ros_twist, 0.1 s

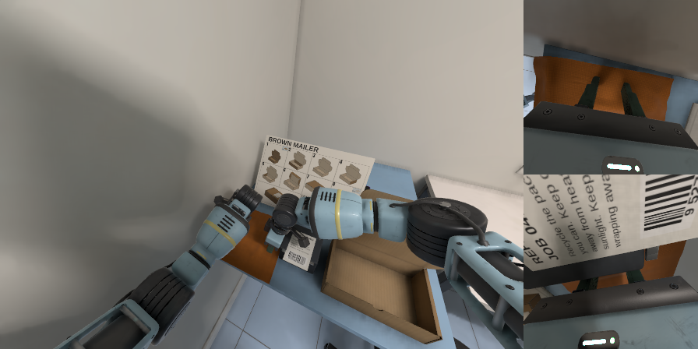R 522 -39 765, 7 16 -99, -90 43 0, 40. L 597 119 766, 17 37 -91, 90 -44 0, 40. Base. Camera 182 0 1359, 78 0 -63, 0 -100 0

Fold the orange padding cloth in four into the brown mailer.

right_twist: {linear: {x: 0.001, y: -0.003, z: -0.004}, angular: {x: 0.00, y: -0.04, z: 0.00}}
right_gripper: {position: 0.030}
left_twist: {linear: {x: 0.001, y: 0.000, z: -0.005}, angular: {x: 0.01, y: -0.03, z: 0.01}}
left_gripper: {position: 0.030}
cmd_vel: {linear: {x: 0.000, y: 0.000}, angular: {z: 0.00}}
